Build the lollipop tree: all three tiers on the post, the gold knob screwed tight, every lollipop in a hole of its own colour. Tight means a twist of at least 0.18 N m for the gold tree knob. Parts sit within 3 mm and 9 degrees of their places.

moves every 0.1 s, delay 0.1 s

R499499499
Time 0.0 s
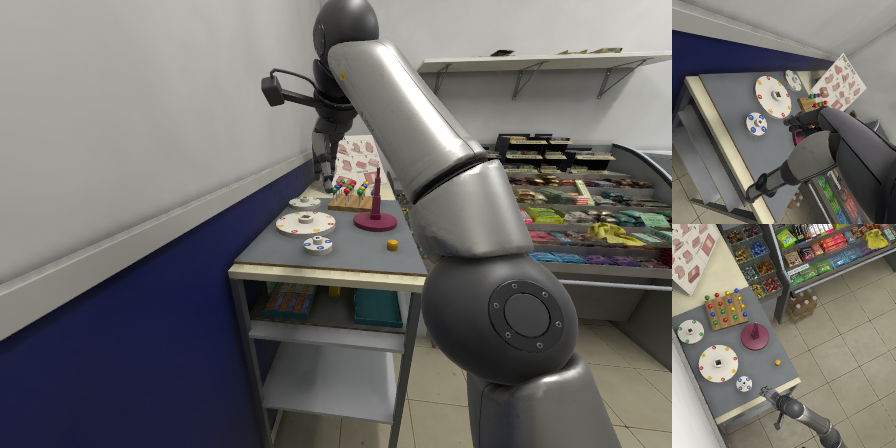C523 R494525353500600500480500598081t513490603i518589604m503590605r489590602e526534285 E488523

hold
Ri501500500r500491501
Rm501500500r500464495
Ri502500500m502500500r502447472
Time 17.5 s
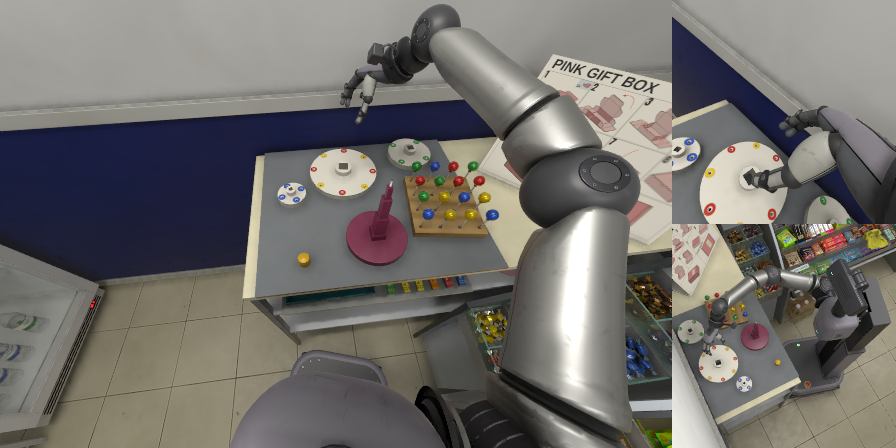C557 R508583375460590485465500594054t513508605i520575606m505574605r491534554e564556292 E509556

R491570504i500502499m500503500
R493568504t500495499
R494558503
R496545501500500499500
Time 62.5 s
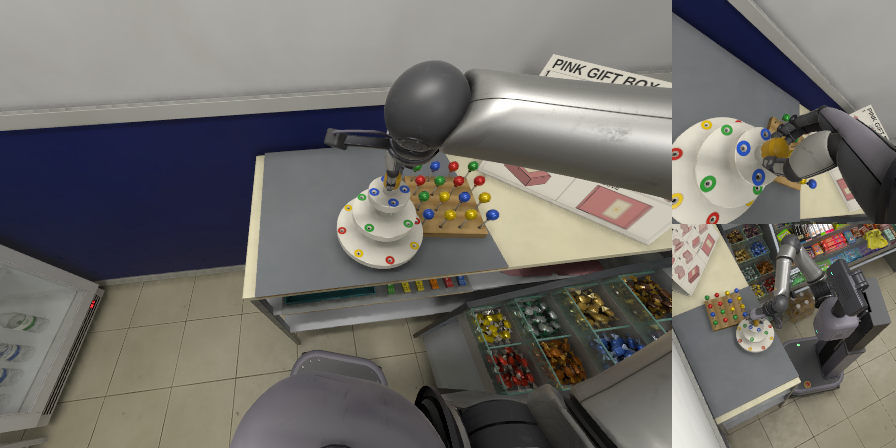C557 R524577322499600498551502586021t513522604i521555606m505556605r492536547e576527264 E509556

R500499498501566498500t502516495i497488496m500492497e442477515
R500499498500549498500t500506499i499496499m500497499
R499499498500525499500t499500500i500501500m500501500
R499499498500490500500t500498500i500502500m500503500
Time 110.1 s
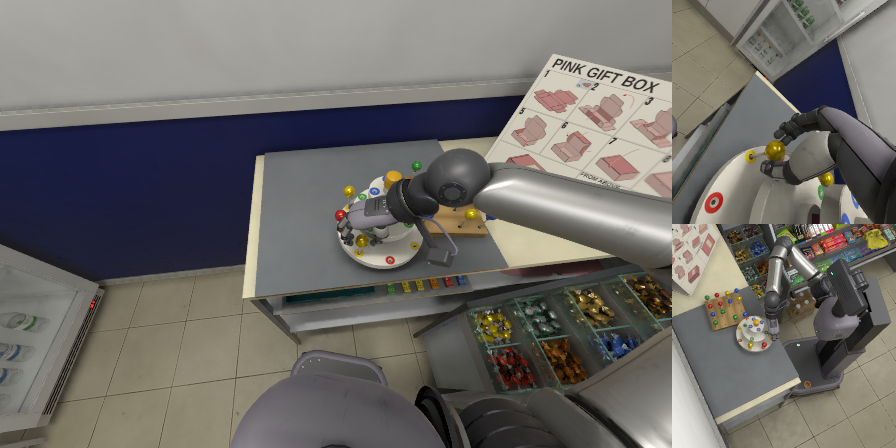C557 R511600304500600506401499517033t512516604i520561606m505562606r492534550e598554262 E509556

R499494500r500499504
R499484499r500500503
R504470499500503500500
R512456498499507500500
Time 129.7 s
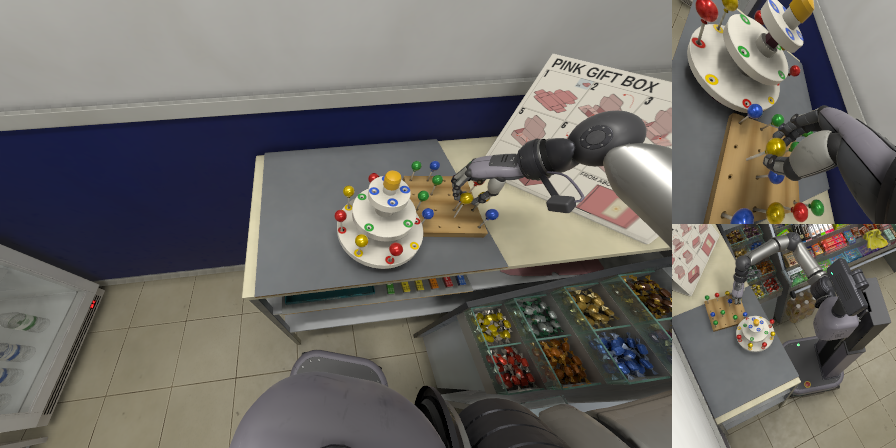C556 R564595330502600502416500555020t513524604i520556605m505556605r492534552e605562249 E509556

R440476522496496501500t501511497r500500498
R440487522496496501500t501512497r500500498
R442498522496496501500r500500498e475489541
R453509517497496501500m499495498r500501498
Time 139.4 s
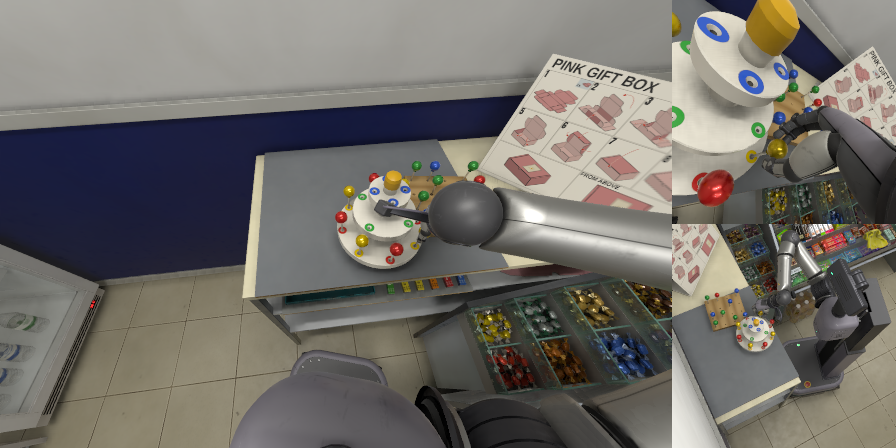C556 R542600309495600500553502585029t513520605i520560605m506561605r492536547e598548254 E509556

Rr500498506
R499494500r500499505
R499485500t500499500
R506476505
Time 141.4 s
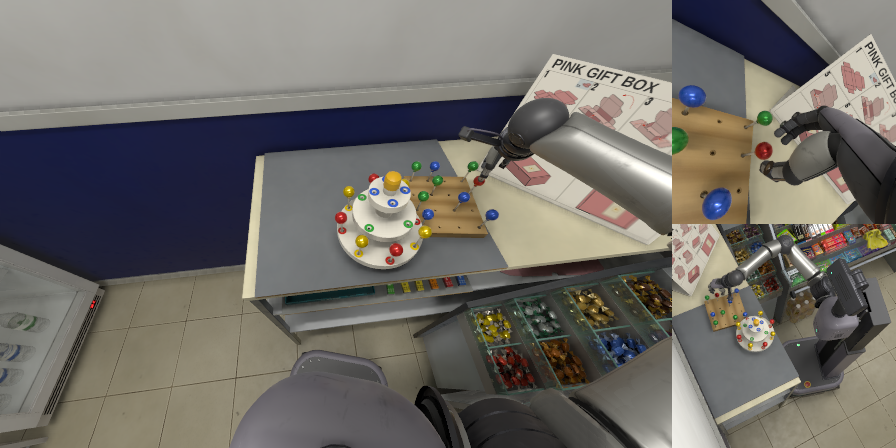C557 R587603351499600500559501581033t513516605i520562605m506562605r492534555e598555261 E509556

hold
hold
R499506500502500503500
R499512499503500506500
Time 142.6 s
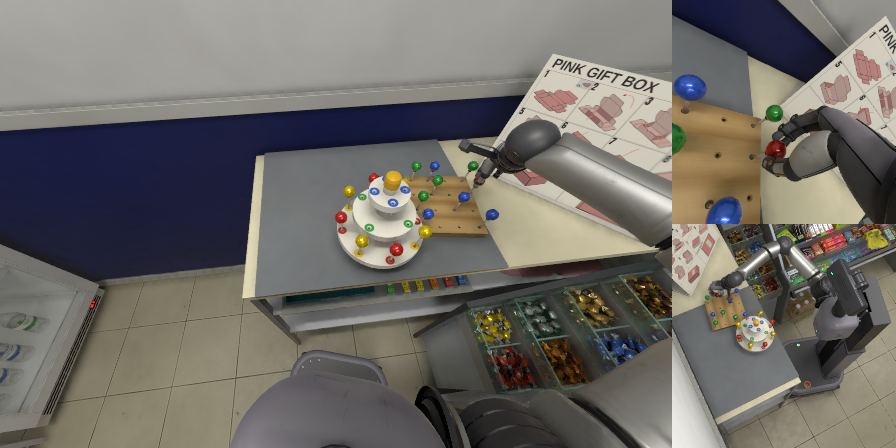C557 R587609352494600503560501580021t513521605i521554606m506556606r492534555e600558259 E509556

R499490499t501509498i499498499m500497499r500500499
R498478498500499500500t501514496i499497498m500495498r500500497
R489464492500493500500t501510498i499496499
R477454484500487499500r500500498
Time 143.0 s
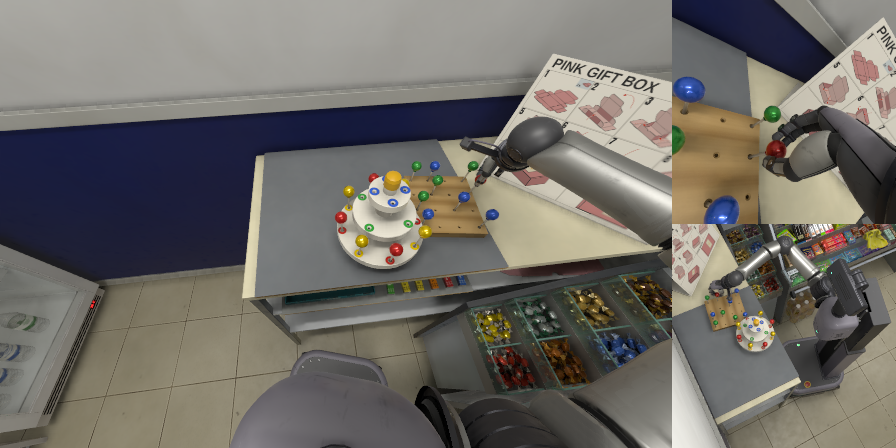C557 R587606351494600503559501580020t513523604i520555605m505556605r492534553e600557258 E509556

R464451476500482499500t500508498r500500498
R456452471500479499500t500509498r500500498e505492481
R451455468500478500500t500510498i500495499r500500498e504493483
R448457467500478500500t501511497m500494498r500500498e503494486
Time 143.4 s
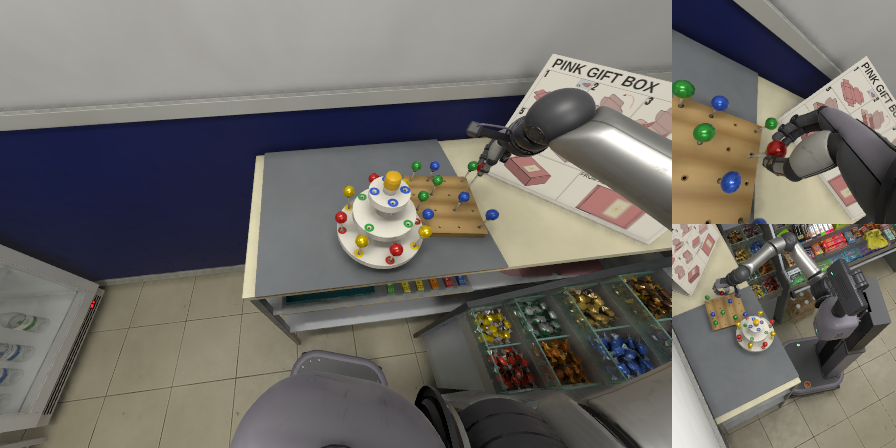C556 R576591344494600502543500590020t513523604i520555605m505556605r492534551e601553253 E509556

R446460466500477500500t501513497i499494499m500493498r500501498e500490489
R445465465500477499500e499490492
R445479465500476499500i499494498r500501499
R448496468500476499500r500501499
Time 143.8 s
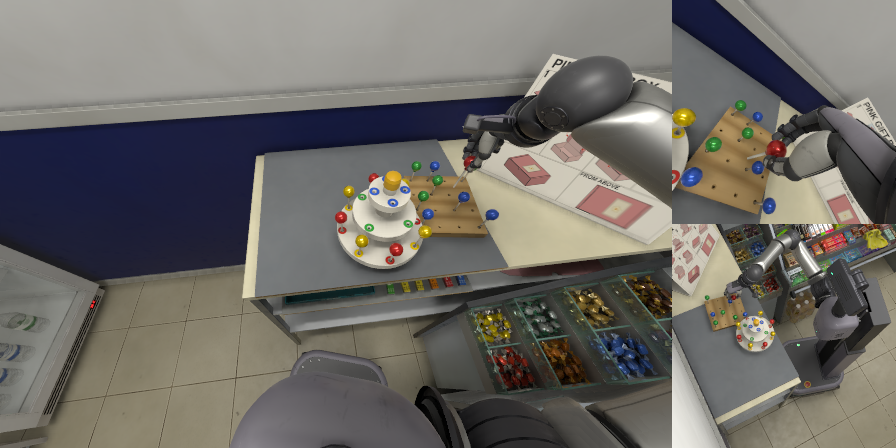C556 R559578334494600501519500598019t513523605i520554606m505556605r492535548e601551250 E509556

R460522475500476500500
R473542483500477500500
R485549491499480500500
R492542495500485500500
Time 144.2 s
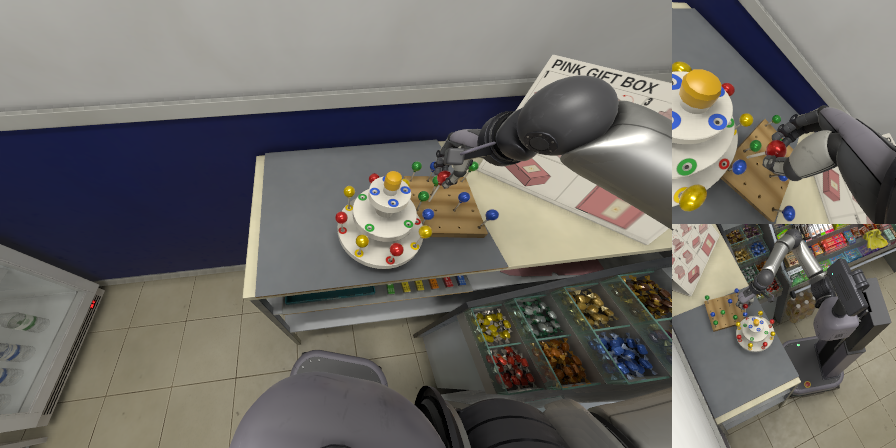C556 R547585326495600500492499600019t513523605i520554605m505555605r492535548e603554248 E509556

R496527498500490500500
hold
R499505500
hold
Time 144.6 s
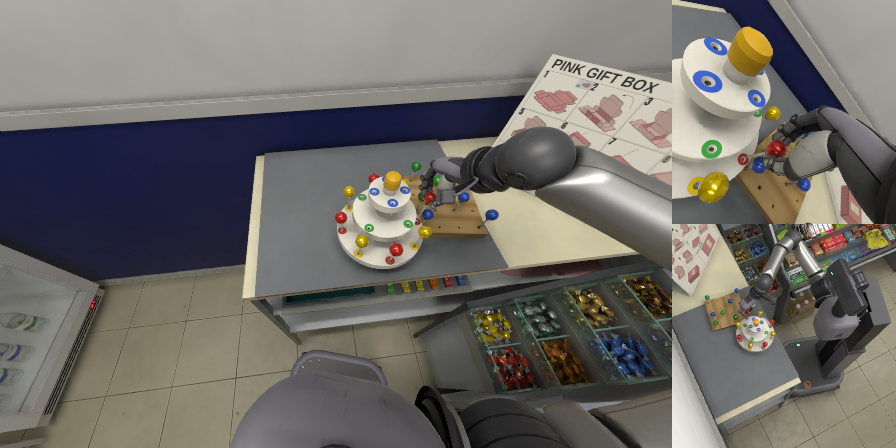C556 R546594325495600500481500598019t513523605i520554605m505555605r492535548e604557247 E509556

R499500500
hold
R499500500
R499502500498500499500
R499505501
R498507501
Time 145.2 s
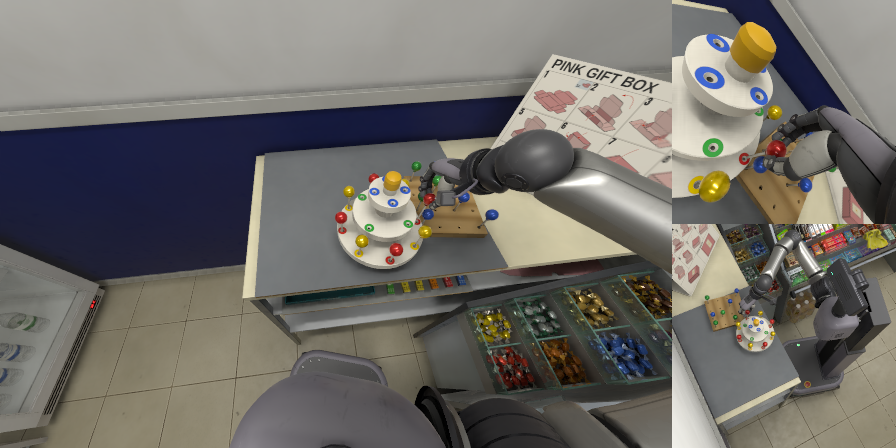C556 R546595325496600498481501598019t513523605i520554605m505555605r492535548e604557248 E509556

R498509500
R498510500
R498510499t501507499i499497500m500497499
R499508500t501500500i500499500m500499500
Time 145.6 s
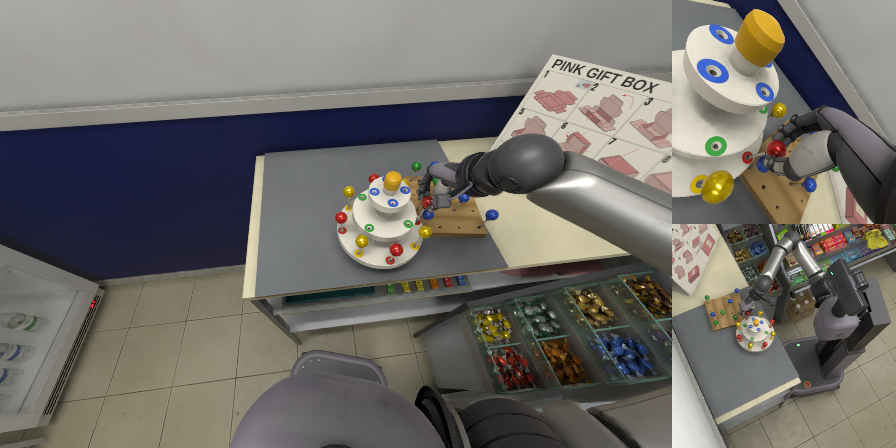C556 R546598325496600498481501598019t513523605i520554605m505555605r492535548e604557248 E509556

R499505500t500499500i500501500m500501500
Rt500498500i500503500m500503500
Rt500497500i500504500m500504500
Rt500494500i500506500m500506500r500499502
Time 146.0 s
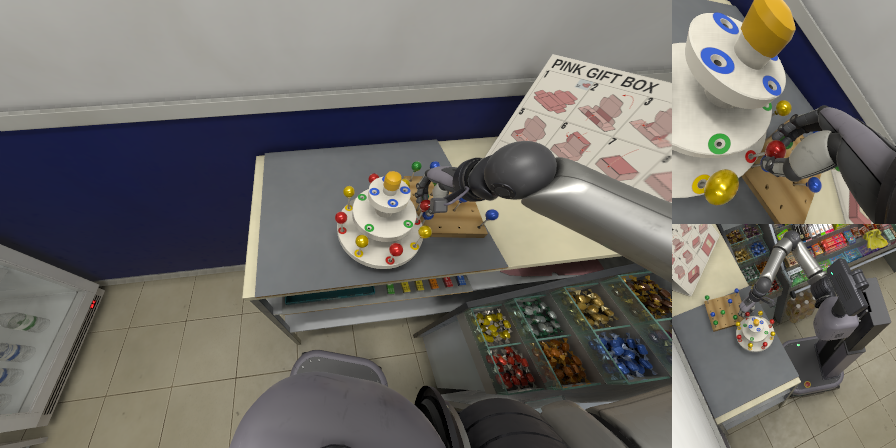C557 R546600325496600498481501598024t513520605i520556606m505558606r492535548e604558248 E509556

Rt500496500i500505500r500499504
Rr500498505
Rr500499505
R499498500
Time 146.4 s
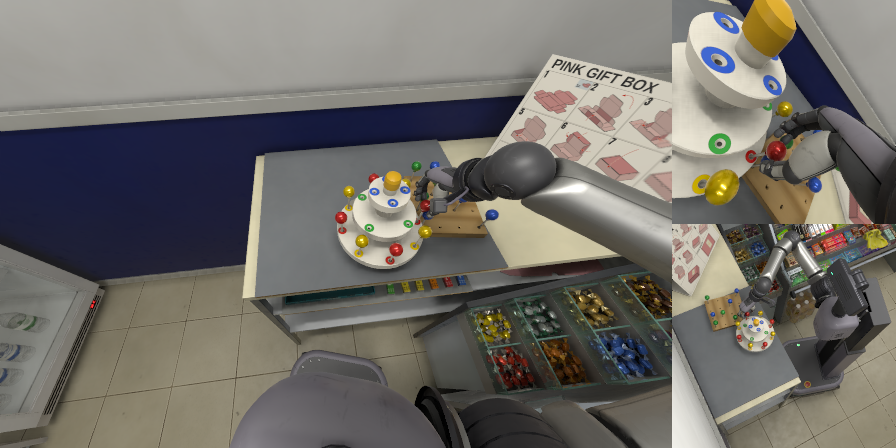C556 R546600325496600498481501598034t513516605i520562606m506563606r492533553e604558248 E509556

R499491500r500500502
R500483502500499499500
R504478515501495499500r500500501e496495507
R508481529501490498500e494496515
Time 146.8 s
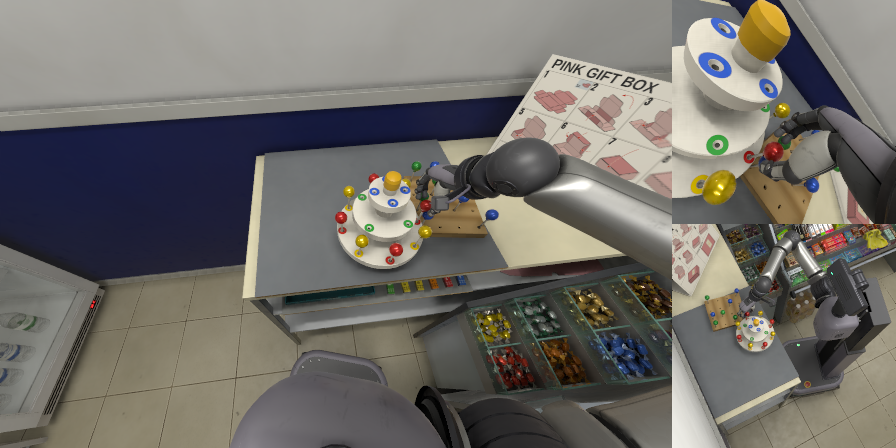C556 R546597326496600498480502598034t513516605i520562606m506563606r492533555e603556249 E509556

R510499537502486498500
R510518537502484498500
R508529527502486498500
R505529516501490498500
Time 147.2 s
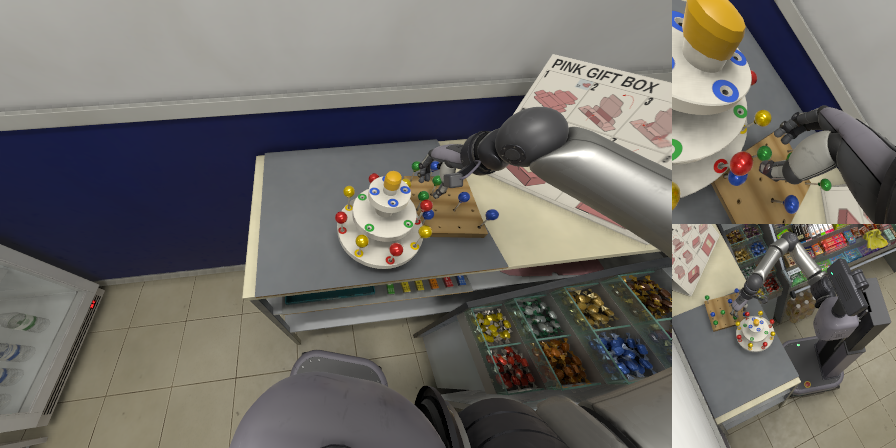C557 R549597337499600499466501594034t513516605i520562606m505563606r492533555e602557255 E509556

R502520507
R500510502501497499500
hold
hold
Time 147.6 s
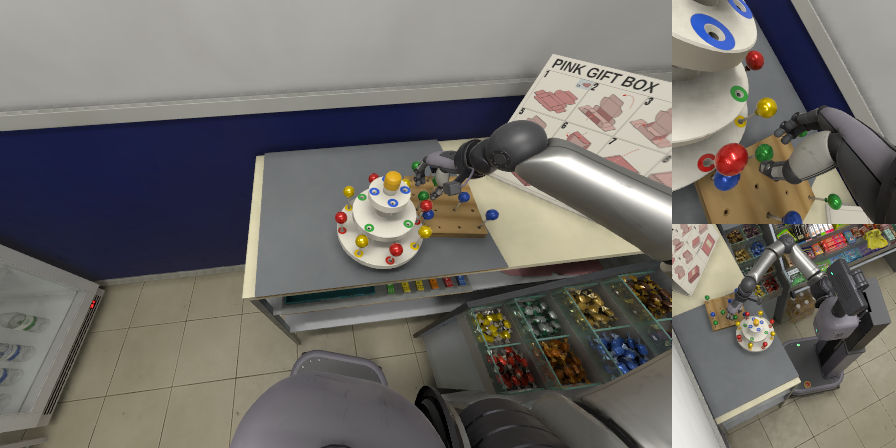C557 R551603340500600500460500591034t513516605i520562606m505563606r492533555e601559256 E509556

hold
R499506500
R499512500
R499516499
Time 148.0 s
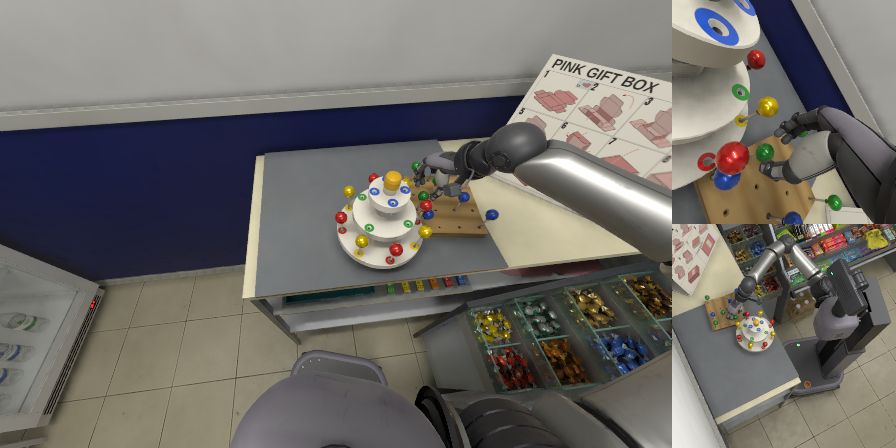C557 R551605340500600500459500591034t513516605i520562606m505563606r492533555e602559256 E509556

R499515499t500506500i500495500m500495500
R499510499t500507500i500494500m500494500
R498506500i500494500m500494500
Rt500506500i500494500m500494500
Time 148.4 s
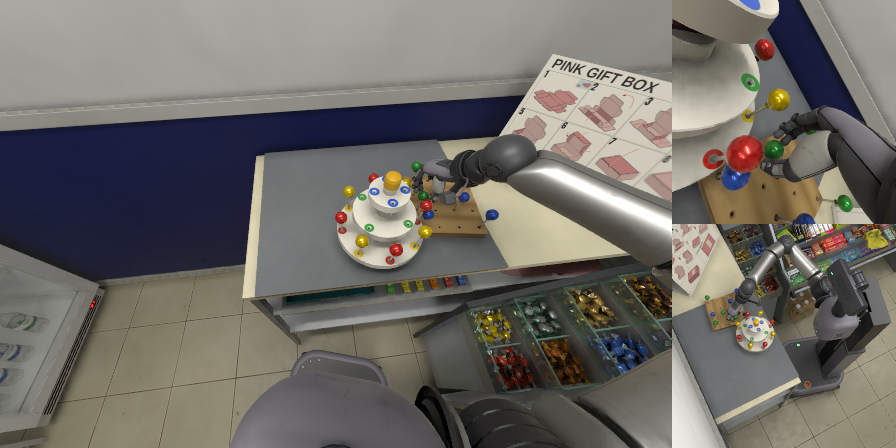C557 R551609339500600500459500591024t513521605i520557606m505558606r492533555e602560256 E509556

Rt500501500i499494500m500494500
Rt500504499i499498499m500498499
R500499500t500510497i499497498m500498498r500501499
R500490499t501516495i499496498m500496497r500500497
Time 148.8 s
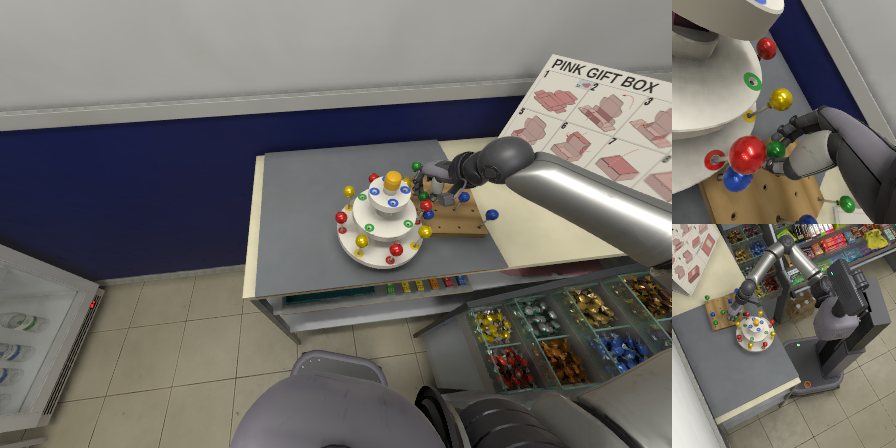C556 R550609340500600500459500591021t513521605i520554606m506555606r492533555e602560257 E509556

R499477500500501500500i499494499
R497458500500506500500t501512496i499493498m499493498r500500498
R495443500500512499500r500500498e494481501
R490433501501518499500r500500498
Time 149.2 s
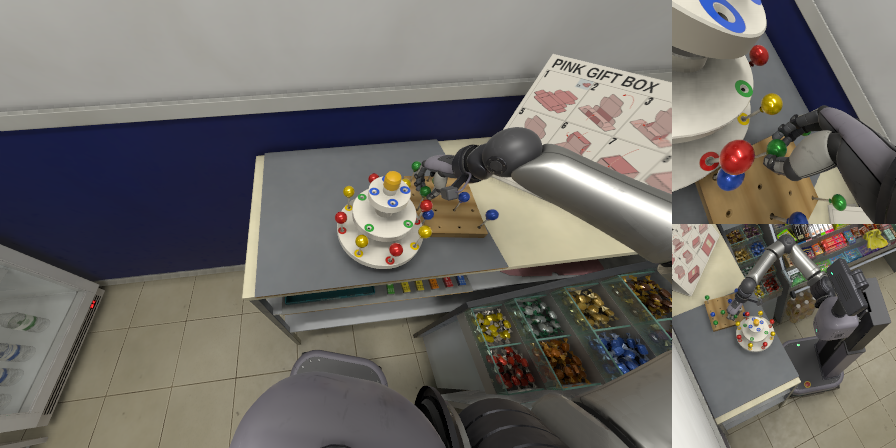C557 R550601340500600500462500593019t513524604i520555605m505556605r492534552e601557256 E509556

R482432502501522498500
R467442504501524498500t501513497m500495498r500500498
R453455505501524498500
R440472502501524498500r500500498e457461529
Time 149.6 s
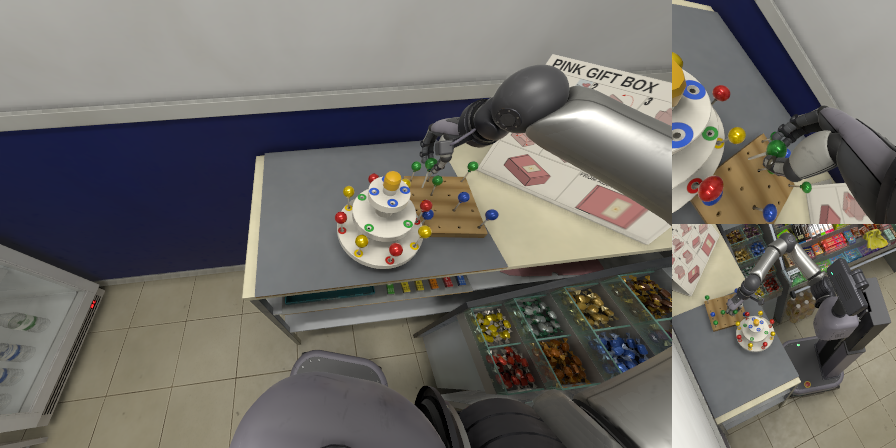C556 R544581341502600500485500599019t513523604i520554605m505555605r492534550e593545261 E509556

R433485495501523498500e452464529
R432496483501522498500e453468524
R437503472502521499500m500494498r500501499
R450509470502518499500
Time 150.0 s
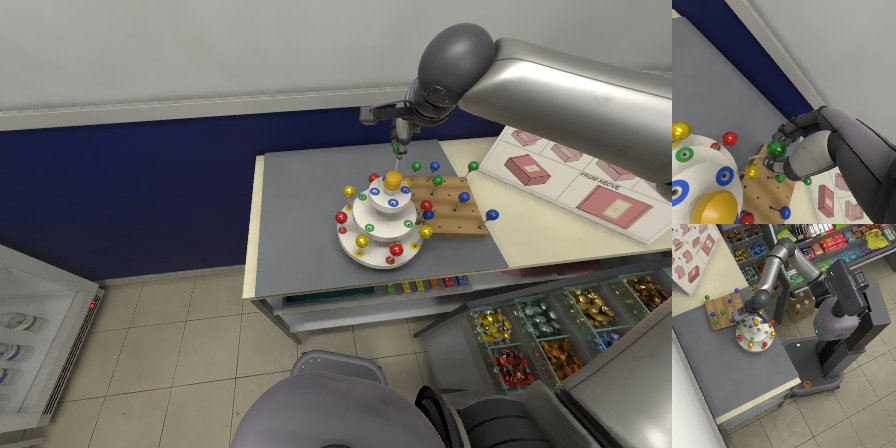C557 R524576338504600500510500599019t513523604i520554605m505556605r492534548e578534269 E509556

R464511474501515499500
R480509484
R490505492500505500500r500501499
hold
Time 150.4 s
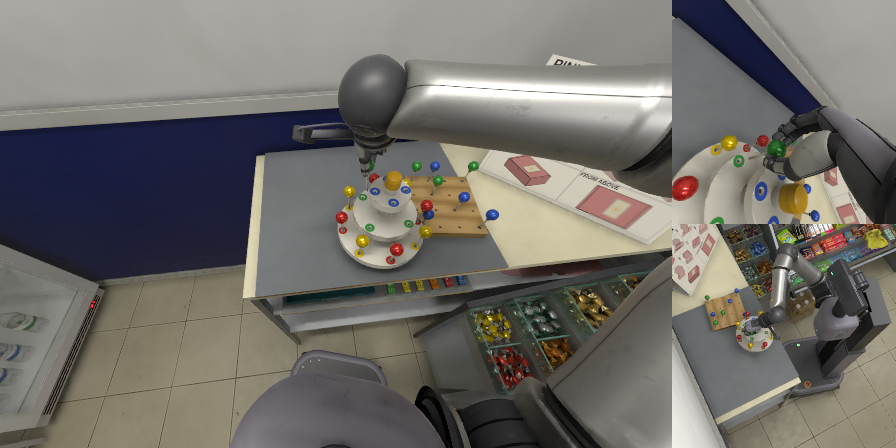C557 R512579331505600501526498597019t513523604i520554605m505556605r492535547e571529271 E509556

hold
hold
R499500500
R499500500499500502500
R499501500499500504500
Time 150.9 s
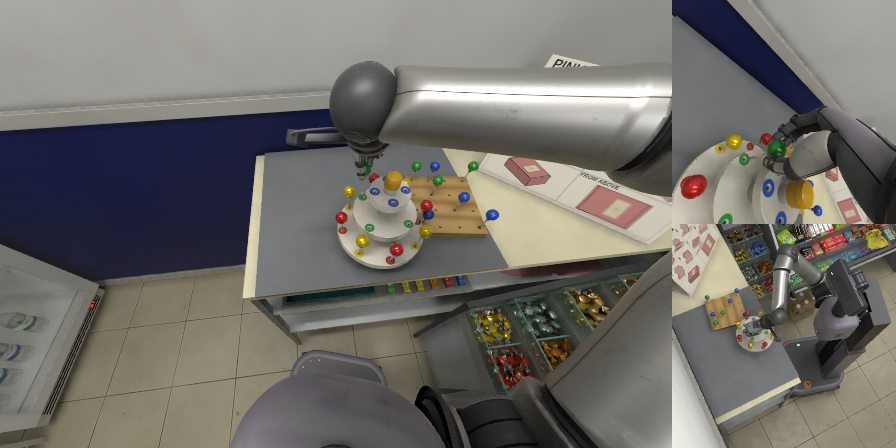C557 R512580331505600501527498596019t513523604i520554605m505556605r492536547e571529271 E509556

R499502500498500505500
R500503499
R500505499
R499507499
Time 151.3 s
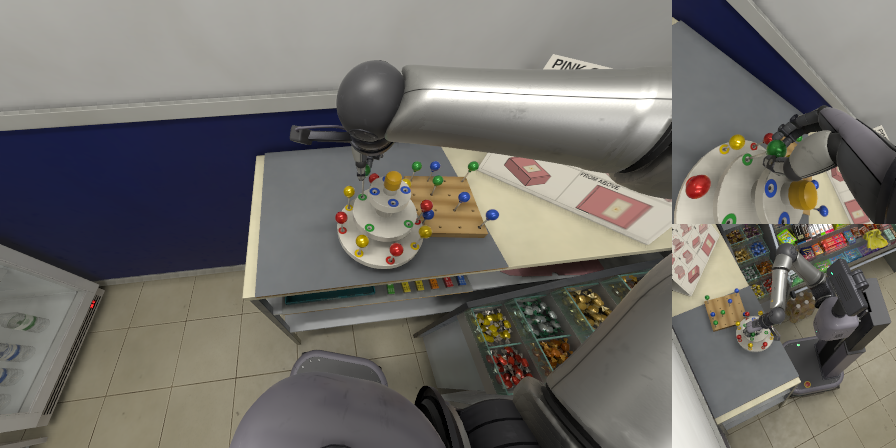C557 R512581331500600499527501596019t513523604i520554605m505556605r492536547e572530271 E509556

R499509500
R499510500
R500510500t500506498i500497499m500497499
R500508500t501500500i500499500m500499500e502505503
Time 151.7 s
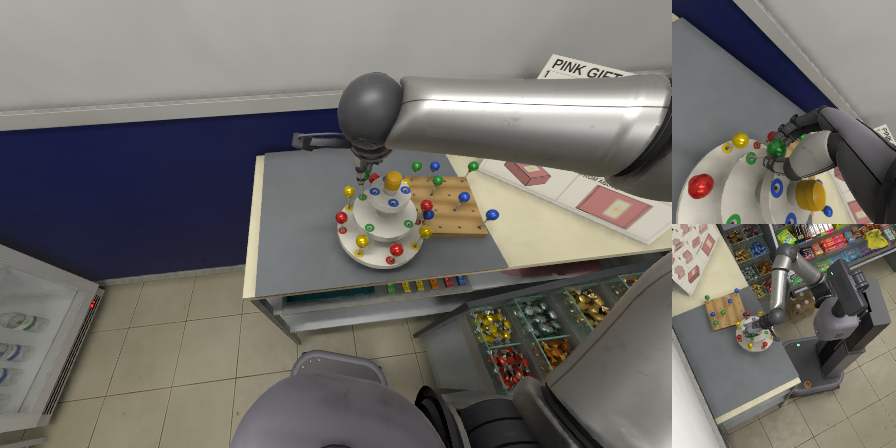C557 R512584331500600499527501596020t513523604i520555605m505556605r492536547e572531272 E509556

R500505499t500499500i500502500m500502500
Rt500498500i500503500m500503500
Rt500497500i500504500m500504500
R499500500t500495500i500506500m500505500r500499502
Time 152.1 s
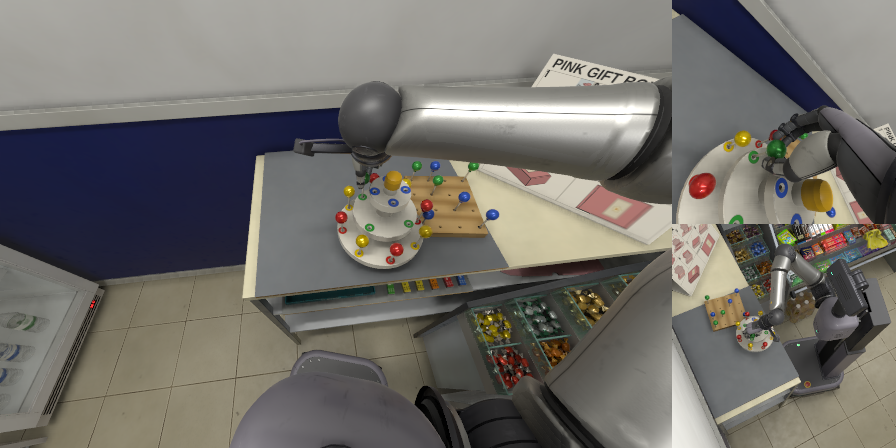C557 R512585330500600499527501596027t513520605i520558605m505559605r492536547e573532273 E509556

Rr500499504
Rr500499504
Rr500499505
Rr500499505
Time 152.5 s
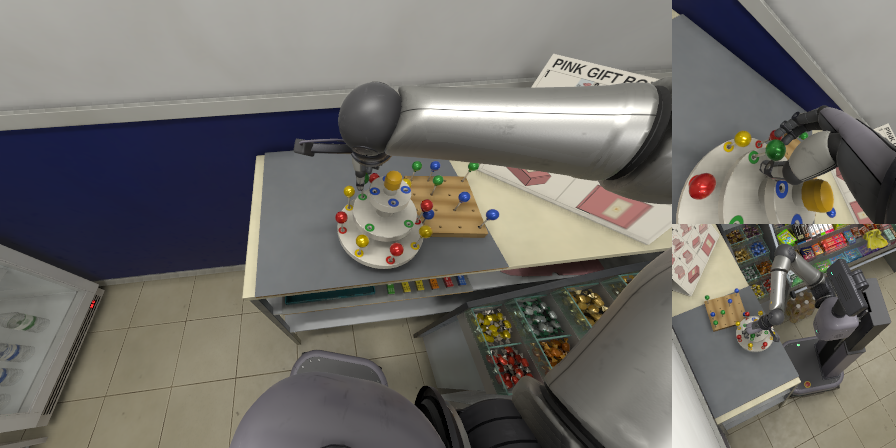C557 R512585331500600499527501596034t513517605i520562605m505562605r492534552e573532273 E509556

R499494499
R499485499
R507478506501496500500
R520476518500490500500
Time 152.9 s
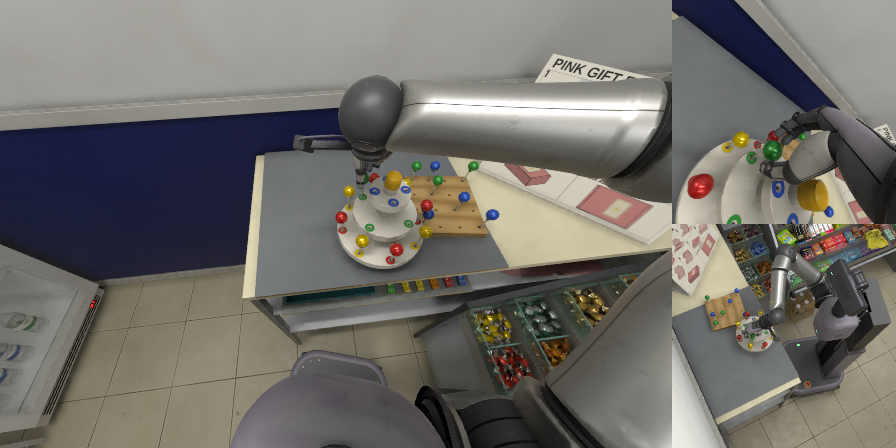C557 R513582331500600499526501597034t513516605i520562605m505562605r492533555e573531272 E509556

R534486530500485500500e526517495
R543501538500483500500e530526498
R547517541501482500500e530532500
R547527542501482500500e527533501
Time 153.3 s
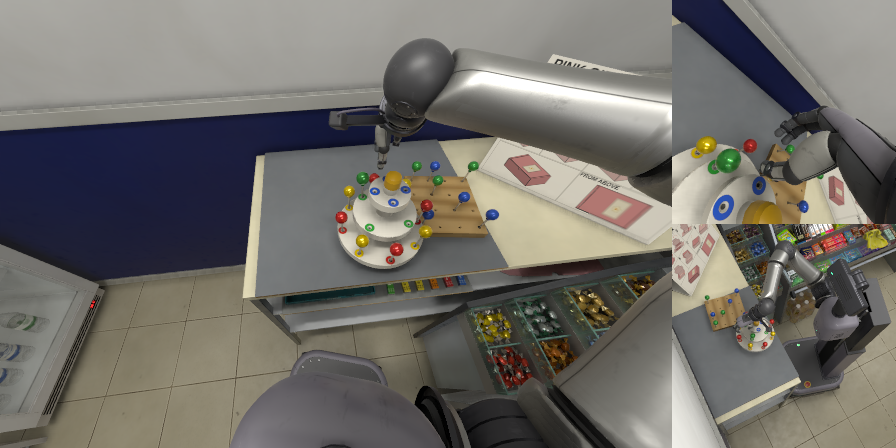C557 R525580342500600499509501600034t513516605i520562605m505562605r492533555e581538270 E509556

R546533540501482500500e523534503
R545536539501482500500e519534505
R544538538501482500500
R543539537501482500500
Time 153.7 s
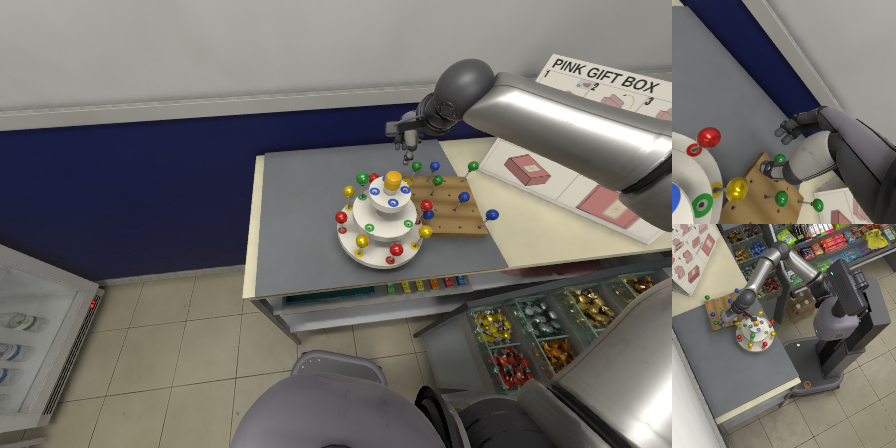C557 R539591355500600499488501599034t513516605i520562605m505562605r492533555e588549272 E509556

R537536533501484500500
R529531526501487499500
R519522517501491499500
hold
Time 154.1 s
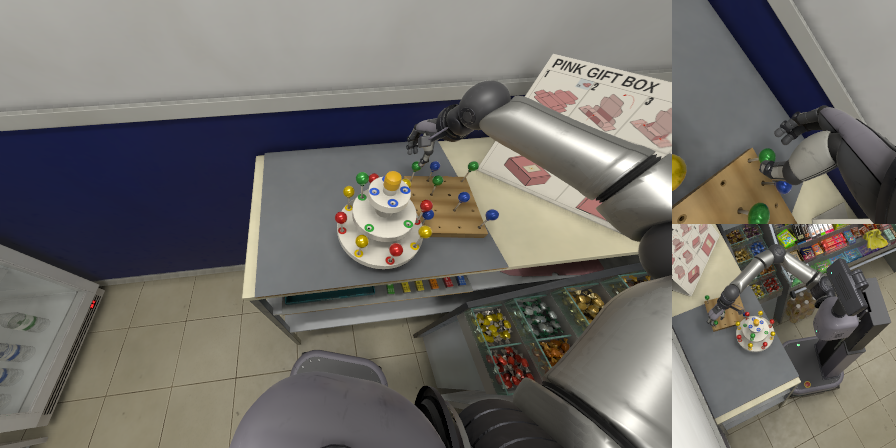C557 R550602364500600500473500596034t513516605i520562605m505562605r492533555e589556274 E509556

hold
R500500500500499500500
hold
hold
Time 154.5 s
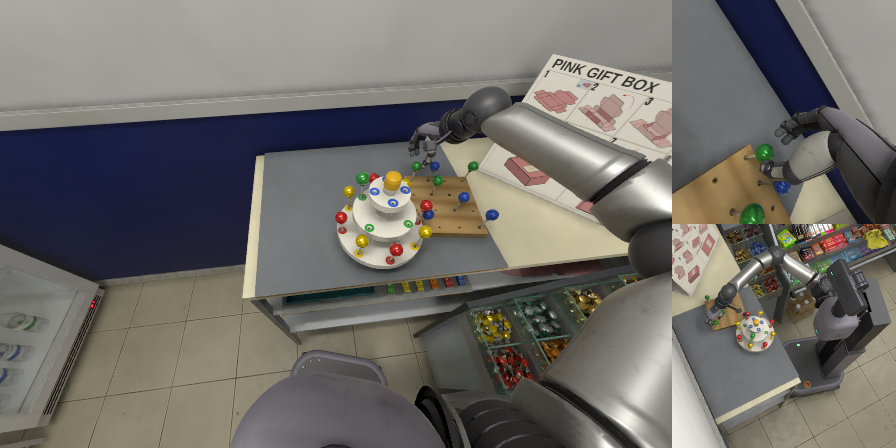C557 R551603365500600500471500596034t513516605i520562605m505562605r492533555e589557275 E509556

hold
R498506499504500499500
R498512498508500499500
R498516497508500499500
R499514498t500505500i500496500m500496500
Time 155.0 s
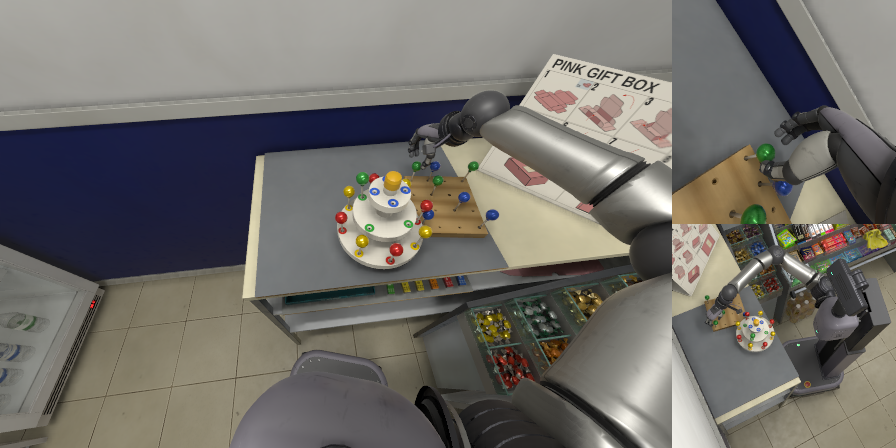C557 R551607365501600506471495596034t513516605i520562605m505562605r492533555e591558273 E509556

R499510499i500495500m500495500
R498506499t500505500i500495500m500495500
R499503499t500505500i500495500m500495500
Rt500504500i500495500m500495500
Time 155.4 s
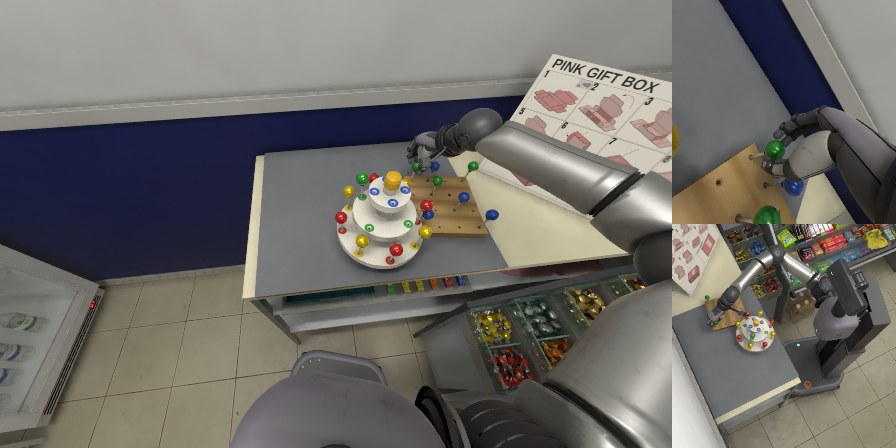C557 R551609365501600508471493595023t513522605i520557605m505557605r492533555e592559273 E509556

Rt500499500i500495500m500497500
R499498499t500504499i499499500m500499499
R499490499t501510497i499498499m500497498r500501498e501500499
R498478498t501515496i499496498m500495498r500500497e501497497
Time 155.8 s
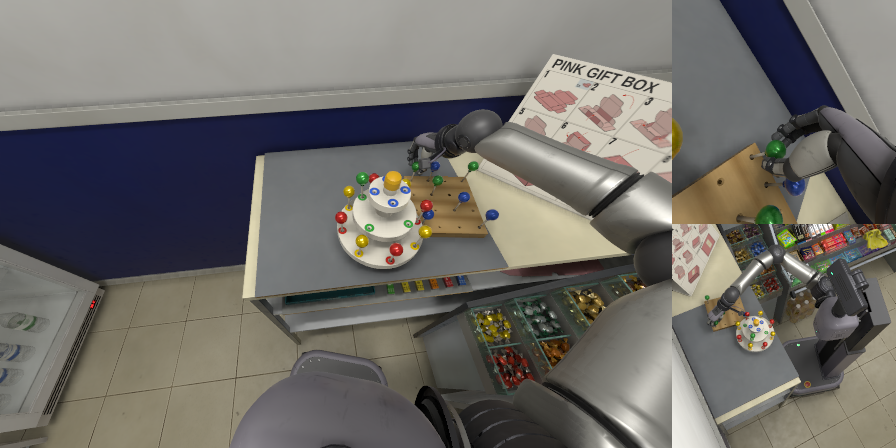C557 R551609365501600508471493595021t513522605i520555606m505555605r492534555e592559273 E509556

R496460495500497500500i499495498
R493445491500495500500i499493498m500494498r500500498
R486438484499492500500m500493498r500500498
R479438476499491499500r500500498
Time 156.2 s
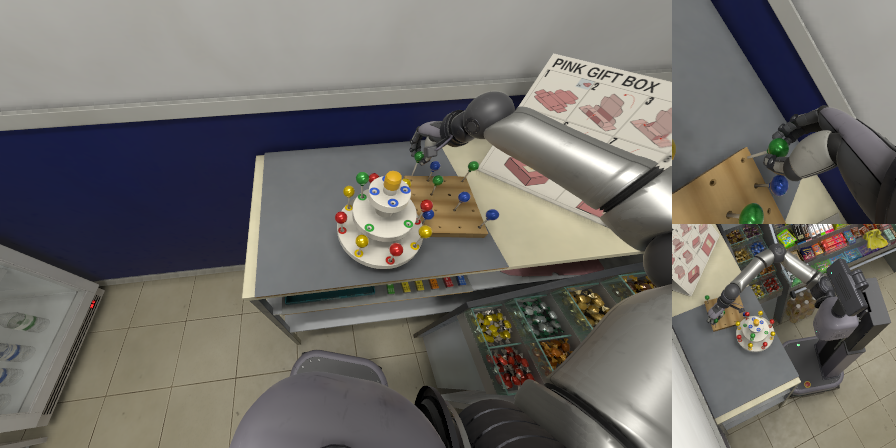C557 R550594362501600507467493594017t513525604i520554605m505555605r492534551e591555271 E509556

R471443468499490499500e500481489
R466449462500490499500r500500498
R462455458500490500500
R459459455499490500500
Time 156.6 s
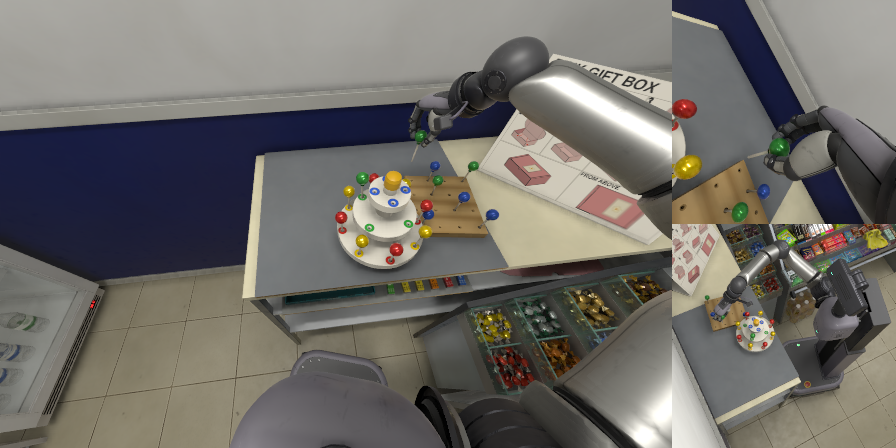C557 R541579353501600507458494590017t513525604i520554605m505555605r492534549e592549267 E509556

R457463453499491500500r500501498
R456466452499491499500e496483491
R457468451499491499500e495483491
R458469449499491500500e495484491
